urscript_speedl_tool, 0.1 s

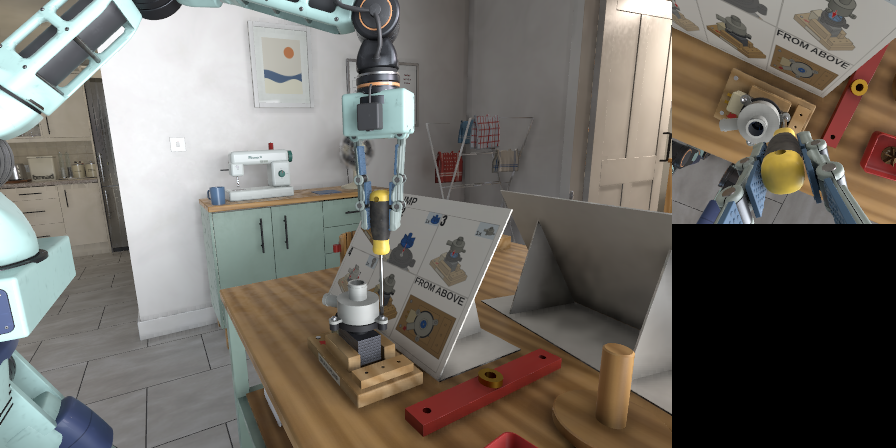R 65 105 573, 0 100 0, 91 0 -40, 31. Base. Camera 374, -1 20 98, 100 4 0

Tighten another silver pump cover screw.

speedl(in_tool([-0.001, -0.011, 0.003, 0.00, 0.03, -2.24]), a=5)
rq_move(214)
set_base([0.000, 0.000, 0.00])
